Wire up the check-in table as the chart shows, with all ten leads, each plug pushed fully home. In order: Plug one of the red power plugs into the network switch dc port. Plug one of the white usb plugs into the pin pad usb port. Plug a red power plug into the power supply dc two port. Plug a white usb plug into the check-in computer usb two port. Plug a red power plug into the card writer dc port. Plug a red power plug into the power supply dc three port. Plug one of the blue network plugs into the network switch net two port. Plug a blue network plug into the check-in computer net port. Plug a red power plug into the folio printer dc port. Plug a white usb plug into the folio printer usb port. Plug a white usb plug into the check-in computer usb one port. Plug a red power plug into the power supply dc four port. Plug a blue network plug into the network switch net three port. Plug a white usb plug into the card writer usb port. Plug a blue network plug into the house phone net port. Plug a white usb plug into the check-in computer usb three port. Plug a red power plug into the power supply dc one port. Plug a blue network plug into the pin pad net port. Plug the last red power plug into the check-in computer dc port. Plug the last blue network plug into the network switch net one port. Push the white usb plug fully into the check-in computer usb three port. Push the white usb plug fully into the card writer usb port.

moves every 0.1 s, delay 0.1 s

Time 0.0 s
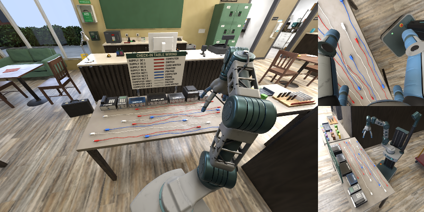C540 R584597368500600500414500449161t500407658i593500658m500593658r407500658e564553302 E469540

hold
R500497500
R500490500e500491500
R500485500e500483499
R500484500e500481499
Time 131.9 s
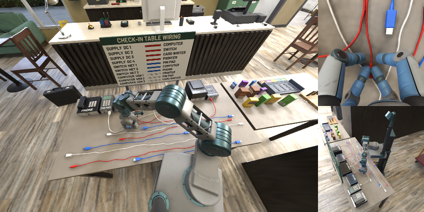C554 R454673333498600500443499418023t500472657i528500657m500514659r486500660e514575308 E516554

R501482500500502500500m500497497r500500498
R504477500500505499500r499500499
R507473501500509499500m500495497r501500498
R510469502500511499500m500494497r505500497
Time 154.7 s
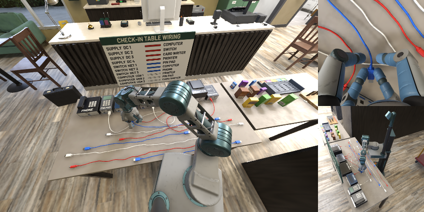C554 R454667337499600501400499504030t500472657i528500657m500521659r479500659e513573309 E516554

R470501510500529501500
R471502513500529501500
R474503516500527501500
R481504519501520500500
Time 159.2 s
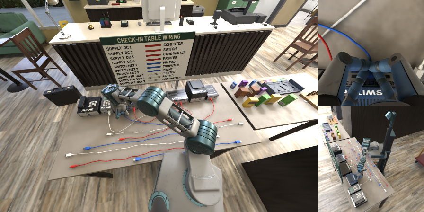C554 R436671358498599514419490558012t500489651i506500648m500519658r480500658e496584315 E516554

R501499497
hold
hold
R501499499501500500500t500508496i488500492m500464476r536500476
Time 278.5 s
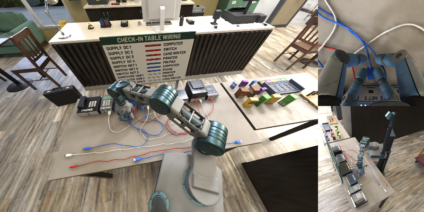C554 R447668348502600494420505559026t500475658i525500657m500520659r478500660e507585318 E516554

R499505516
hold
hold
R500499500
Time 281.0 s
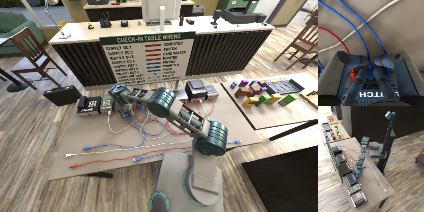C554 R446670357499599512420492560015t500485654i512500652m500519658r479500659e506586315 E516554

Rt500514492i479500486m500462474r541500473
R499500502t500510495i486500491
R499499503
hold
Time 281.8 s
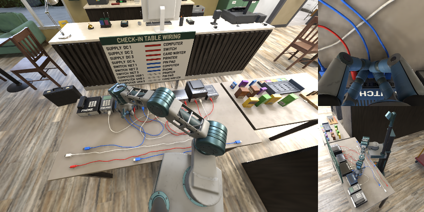C554 R446670358499599512420492560010t500489651i506500649m500518658r479500659e506586315 E516554

R499500507503500501500
R498500509
R498500509502500501500
R498499508
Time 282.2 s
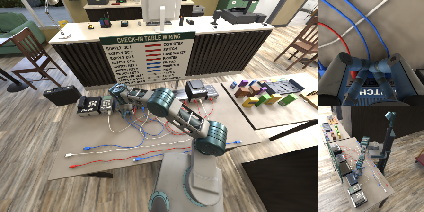C554 R445671359499599514420491560010t500489651i506500649m500518658r479500659e505586315 E516554

R499499507502501501500
R500499503503501501500
R500499498503500501500e503500494
R501499497
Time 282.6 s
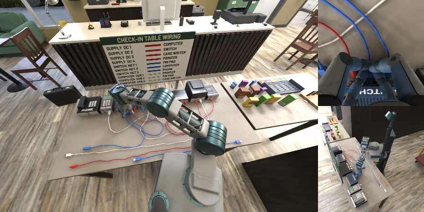C554 R445671359498599516421489560010t500489651i506500649m500518658r479500659e506586314 E516554

Ri486500490m500462474
hold
hold
hold
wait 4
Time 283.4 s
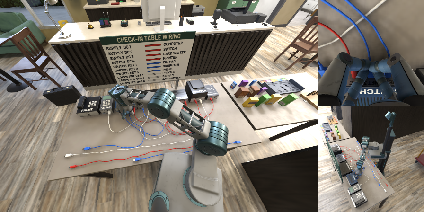C554 R446671359498599517421488560010t500489651i506500649m500518658r479500659e507586313 E516554

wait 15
Rt500510494
hold
hold
hold
hold
hold
hold
hold
hold
R500500500
hold
hold
hold
hold
R500499499501500500500t500508496i488500493m500465477r538500476
R500499498502500500500t500499500i499500500m500480488r523500487
R500499497503500501500t500488505i515500507m500501497r502500496
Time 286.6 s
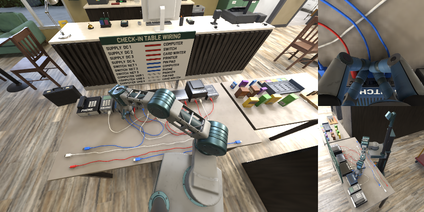C554 R446671358498598518421487560011t500488652i506500650m500518658r479500659e506586313 E516554

R500499496503500501500t500484506i521500508m500510499r493500498
R501497496503500500500t500484505i519500507m500510499r493500498
R501495495503500500500m500509500r494500499
R503491493t500498500i505500501m500504500r497500500
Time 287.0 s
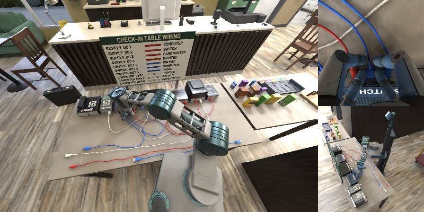C554 R446670357497598522421485559036t500472658i525500657m500527657r473500657e507584310 E516554

R506486490m500500501r500500501
R516487485m500499500r501500500
R529492481500501500500r501500500
R542496478499505500500m500499500
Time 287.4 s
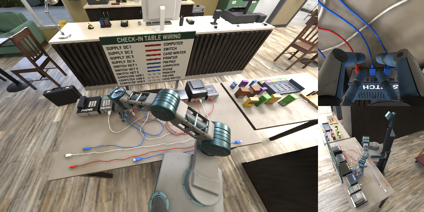C554 R452665351497597523421483559038t500471657i528500657m500529657r472500657e515578305 E516554

R551499477498510500500
R556500478497515499500
R559500480496519499500e541484483
R560500482496520500500
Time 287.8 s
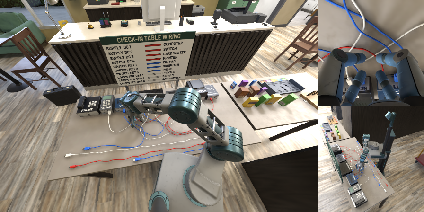C554 R475665342501598520435485574038t500472657i528500657m500528658r472500657e532570298 E516554

R561500483496521500500
R560499484496521500500
R560499485496520500500
R561499485496520501500
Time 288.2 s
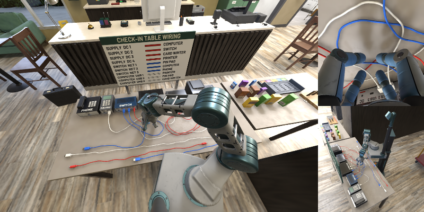C554 R501664335505599515460488591038t500472657i528500657m500528658r472500657e548562291 E516554

R561500485496520501500
R561500485497521501500
R561500485497521501500e535483486
R561499485497520501500
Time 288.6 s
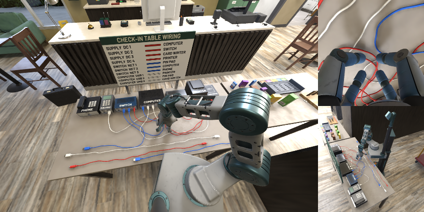C554 R527664328506599510489491599038t500472657i528500657m500528658r472500657e564555283 E516554

R561499486497520501500
R562499485497520502500
R562500486497520502500
R562500486497520502500
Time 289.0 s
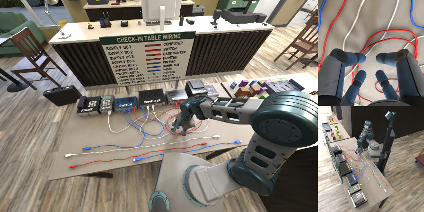C554 R550664322505600505515494599038t500472657i528500657m500528658r472500657e578551274 E516554

R562500486498520502500
R560499486499519502500
R557499487499518502500
R550500489499516502500e513501482
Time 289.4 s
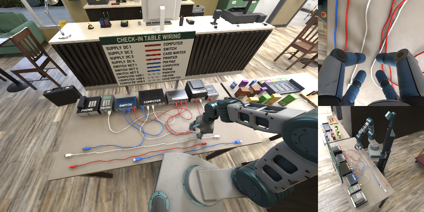C554 R575664316502600502542498591038t500472657i528500657m500528658r472500657e588549263 E516554

R542500490499514501500e509503487
R531500492499511500500
R523500495499507500500
R513500498500504500500
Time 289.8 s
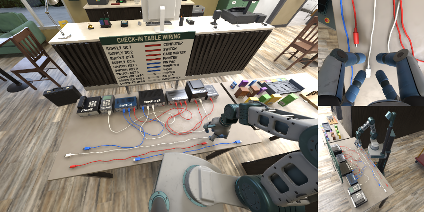C554 R592664312500600500558500581038t500472657i528500657m500528658r472500657e592550259 E516554

hold
hold
hold
hold
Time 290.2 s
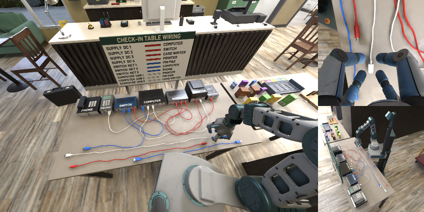C554 R594664311500600500560500580038t500472657i528500657m500528658r472500657e592550259 E516554

hold
R502510500
R505519501500501499500
R506521501
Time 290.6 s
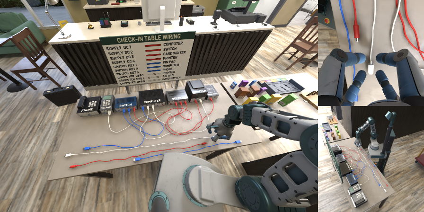C554 R595668312501600500561500580038t500472657i528500657m500528658r472500657e592551262 E516554

R504518500500501499500
R502515500
R501511500
R500506500
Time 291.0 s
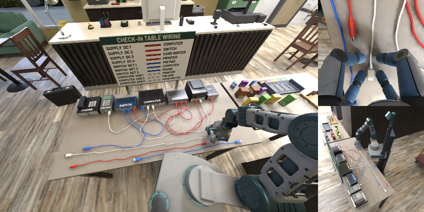C554 R596675312501600500561499579038t500472657i528500657m500528658r472500657e593553267 E516554

hold
hold
hold
Rm500494501r506500501
hold
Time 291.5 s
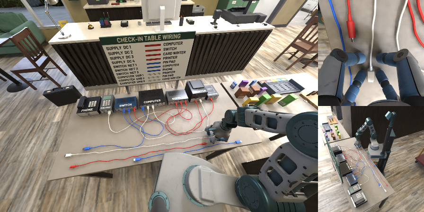C554 R596675312501600500561499579035t500472657i528500657m500526658r474500658e593553268 E516554

Rm500494500r506500501
Rm500494499r507500499
Rm500491498r508500498
Rr509500498
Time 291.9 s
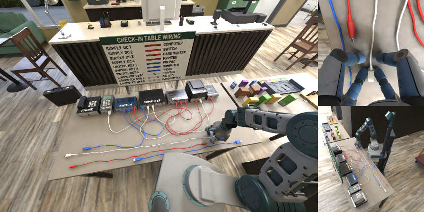C554 R596675312501600500561499579031t500472657i528500657m500522659r478500659e593553268 E516554

Rm500491498r509500498
Rm500489496r510500497
Rm500487495r513500495
Rm500487494r513500494
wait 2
R500496500
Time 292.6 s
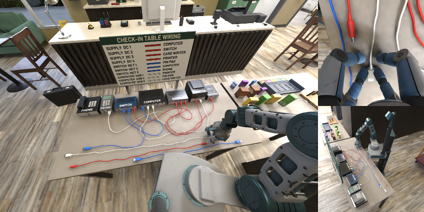C554 R596675312502600500561499579030t500472657i528500657m500521659r479500659e593553268 E516554

R500491500
R501486503
R503484506500498500500
R507487514500492500500
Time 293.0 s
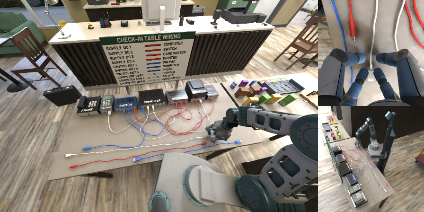C554 R596670313501600500560499580030t500472657i528500657m500521659r479500659e593551264 E516554

R510491521500485500500
R514495528500479500500
R516497532500475499500
R518499535500473499500
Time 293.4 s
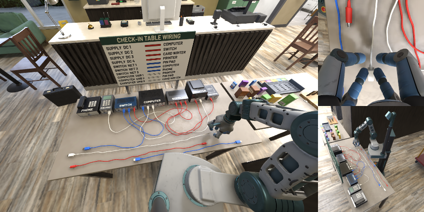C554 R602667324501600501535499594030t500472657i528500657m500521659r479500659e595553271 E516554

R519499536500472500500
R519500537500472500500
R519500537501471500500e509514524
R520500538501471499500
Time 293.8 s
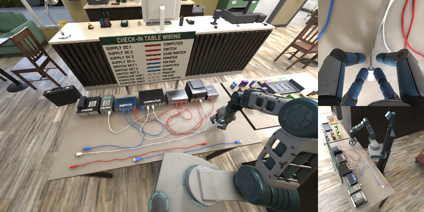C554 R610667339500600501494499600030t500472657i528500657m500521659r479500659e599558283 E516554

R521499537501472499500
R520500538501472499500
R520500538500472500500
R520500539500471500500
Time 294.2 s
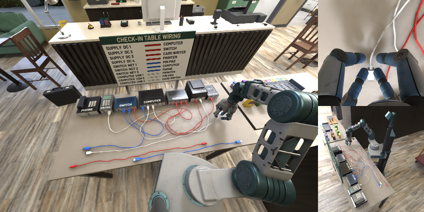C554 R619666355500600501454499589030t500472657i528500657m500521659r479500659e603564295 E516554

R519501540501472499500
R515502539501473499500
R512503536501476499500
R506505532501484500500
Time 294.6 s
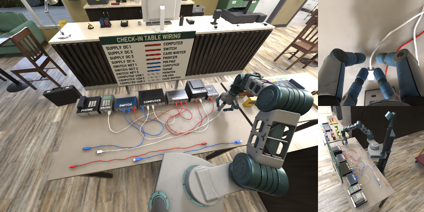C554 R625667370500600501426499567030t500472657i528500657m500521659r479500659e606573308 E516554

R501507527501492500500
R498506520e499514514
R498504514
R499502507
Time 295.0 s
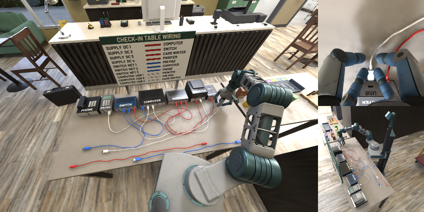C554 R626670380499600501419499558030t500472657i528500657m500521659r479500659e607579315 E516554

hold
R500500500501500499500
hold
hold
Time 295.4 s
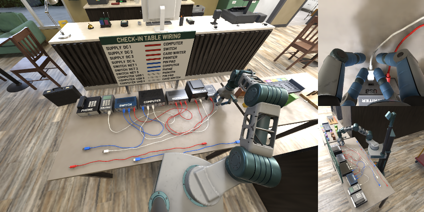C554 R626670382500600502419499558030t500472657i528500657m500521659r479500659e606579316 E516554

hold
R499500501
R499500504
R498500508
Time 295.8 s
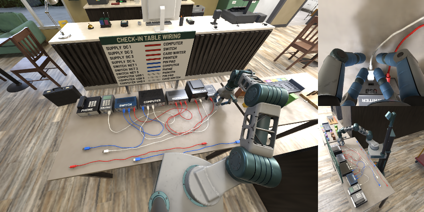C554 R625670382500600502419499558030t500472657i528500657m500521659r479500659e606579316 E516554

R498500508
R499499506500499500500
R500500504501499501500
R500500503503500501500
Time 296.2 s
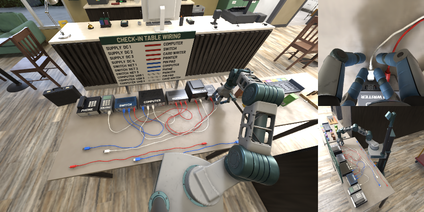C554 R625670385499600502418498558030t500472657i528500657m500521659r479500659e606581318 E516554

R500501502506500501500
R499500502507500501500m500496498r504500498
R500500501505500501500m500495497r506500497
Rm500494496r507500496
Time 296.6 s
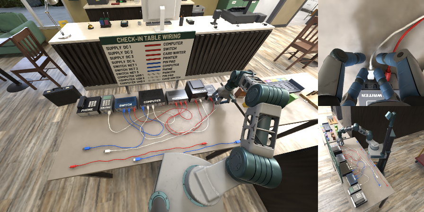C554 R625670385498600510419493558031t500472657i528500657m500521659r479500659e607579315 E516554

Rm500492496r509500496
Rm500489495r511500495
Rt500506500i494500500m500498499r503500499
R499500502t500512500i488500500
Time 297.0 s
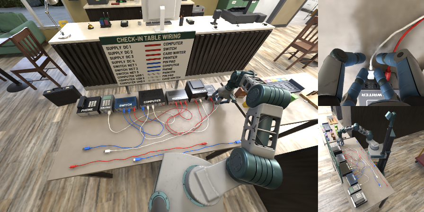C554 R625670385498599510419493558028t500475657i525500658m500522658r479500659e607579314 E516554

R499499503t500512500i488500500
Rt500500499i498500498m500493497r507500497
R500500502t500503496i491500493m500481491r518500491
R500500502t500515491i476500485m500465482r535500482
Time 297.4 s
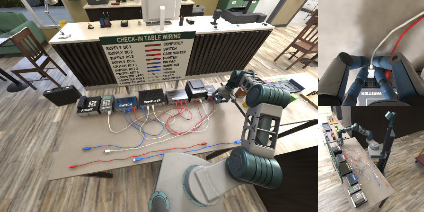C554 R625670386498599510419492558022t500481656i517500655m500522658r480500658e607579315 E516554

Rt500522488i469500480m500458474r542500474
R499500502t500516491i476500485
Rt500510494r542500472
R499501503m500460473
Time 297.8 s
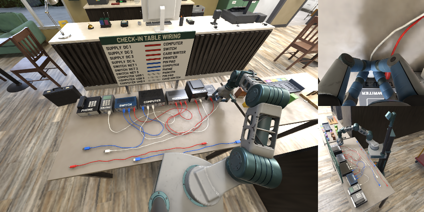C554 R625670386498599510419492558009t500492651i508500651m500519659r480500660e607579315 E516554

hold
R499500504501500500500
R499500506502500500500
R498500507503500500500
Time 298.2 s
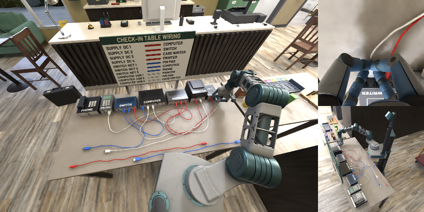C554 R625670387498599511419492558010t500491652i508500652m500519659r481500660e607580316 E516554

R498500507504500500500
R498500507
hold
R499500500502499500500
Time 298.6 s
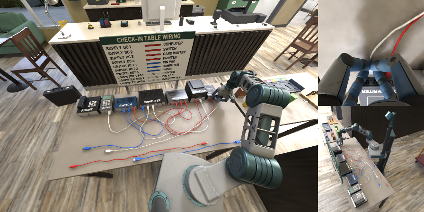C554 R625670388498599514419490558010t500491652i508500652m500519659r481500660e607579315 E516554

R500500495503499501500
R500500495
hold
hold
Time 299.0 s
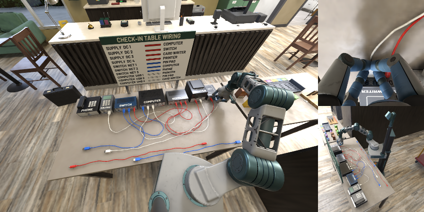C554 R625670387497599517419488557010t500490652i508500652m500520659r480500660e608578312 E516554

hold
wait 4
Rt500506496i486500491m500466480r535500479
Rt500500499i495500497m500474487r527500486
Rt500495502i504500501m500483492r518500492
